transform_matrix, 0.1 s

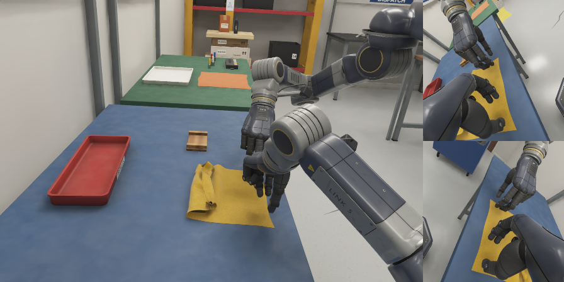R 375 -79 897, 1 4 -100, 17 99 4, 37, tips 15 21 124, 23 72 125, 7 73 125, -10 40 66, -21 39 60. L 377 81 897, 1 -5 -100, -19 98 -5, 36, tips 15 -21 124, 24 -72 125, 6 -72 126, -10 -41 66, -22 -39 60. Base. Camera 490 661 1279, 2 -91 -41, -100 -4 5
right matrix: -0.986 0.166 0.010 0.375 0.166 0.985 0.043 -0.079 -0.003 0.044 -0.999 0.897; gripper: 0.037; thumb: 0.015 0.021 0.124; index: 0.023 0.072 0.125; middle: 0.007 0.073 0.125; ring: -0.010 0.040 0.066; little: -0.021 0.039 0.060
left matrix: -0.982 -0.188 0.009 0.377 -0.189 0.981 -0.051 0.081 0.001 -0.052 -0.999 0.897; gripper: 0.036; thumb: 0.015 -0.021 0.124; index: 0.024 -0.072 0.125; middle: 0.006 -0.072 0.126; ring: -0.010 -0.041 0.066; little: -0.022 -0.039 0.060
base: 0.000 0.000 0.000

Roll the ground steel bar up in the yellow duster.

right matrix: -0.987 0.163 0.003 0.371 0.163 0.986 0.041 -0.079 0.004 0.041 -0.999 0.896; little: -0.021 0.039 0.059
left matrix: -0.982 -0.187 0.004 0.373 -0.187 0.981 -0.049 0.081 0.005 -0.049 -0.999 0.897; index: 0.024 -0.073 0.126; little: -0.021 -0.039 0.060
